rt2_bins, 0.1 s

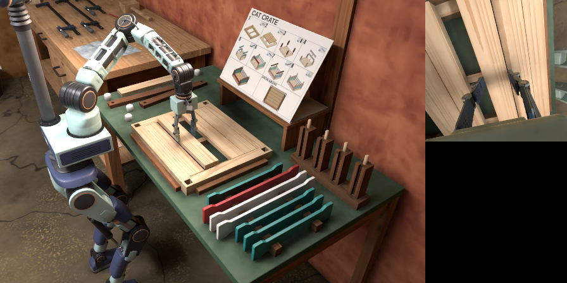R 381 -206 82, 0 0 -100, -100 0 0, 63. Base. Camera -249 -1382 1001, 44 68 -58, 84 -54 0

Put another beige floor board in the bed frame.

0 128 128 126 128 128 128 157 128 128 128
